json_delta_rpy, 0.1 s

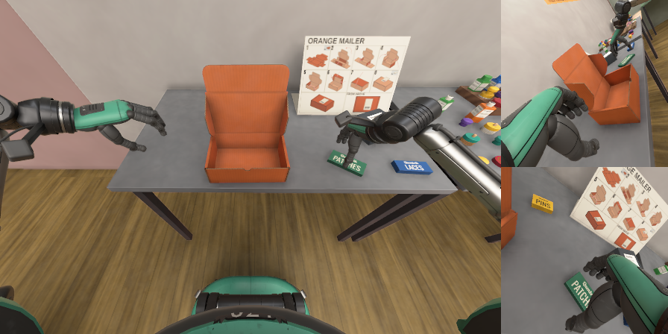R 506 -287 876, 1 0 -100, 98 -18 0, 87, tips 15 -4 124, 21 98 126, 4 98 125, -13 98 122, -28 96 106. L 468 254 961, 22 -36 -90, -47 78 -43, 52, tips 15 -13 124, 21 -80 125, 4 -80 125, -12 -81 122, -27 -83 110. Base. Head 0 43. Camera 151 0 1254, 61 0 -79, 0 -100 0

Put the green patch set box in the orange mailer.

{"right": {"position": {"x": 4.2, "y": -10.2, "z": -1.8}, "rotation": {"roll": 0.2, "pitch": 0.0, "yaw": -3.9}}}
